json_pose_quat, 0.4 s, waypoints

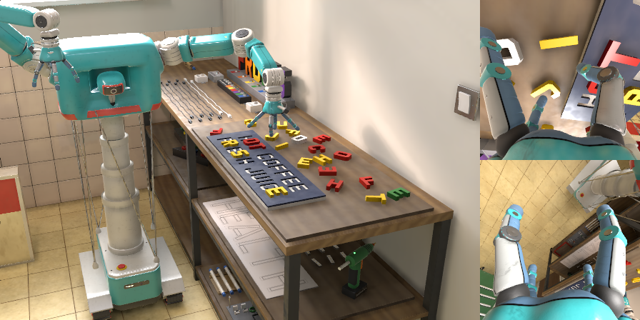R 359 -217 323, 0 0 -100, 0 100 0, 126, tips 0 -73 123, 72 0 123, 0 72 123, -72 0 123. L 477 561 71, 1 0 -100, 84 -54 1, 68, tips 0 41 123, 97 0 108, 0 -41 123, -96 0 108. Base. Camera 2370 -268 844, -86 31 -40, 35 94 -2
{"right": {"position": [0.359, -0.217, 0.323], "rotation": [0.001, 0.000, -1.000, 0.000], "gripper": 0.126, "thumb": [0.000, -0.073, 0.123], "index": [0.072, 0.000, 0.123], "middle": [0.000, 0.072, 0.123], "ring": [-0.072, 0.000, 0.123]}, "left": {"position": [0.477, 0.561, 0.071], "rotation": [0.003, 0.878, 0.478, 0.003], "gripper": 0.068, "thumb": [0.000, 0.041, 0.123], "index": [0.097, 0.000, 0.108], "middle": [0.000, -0.041, 0.123], "ring": [-0.096, 0.000, 0.108]}, "base": [0.000, 0.000, 0.000]}

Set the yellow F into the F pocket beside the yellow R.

{"left": {"position": [0.435, 0.636, 0.071], "rotation": [0.002, 0.621, 0.783, 0.004]}}
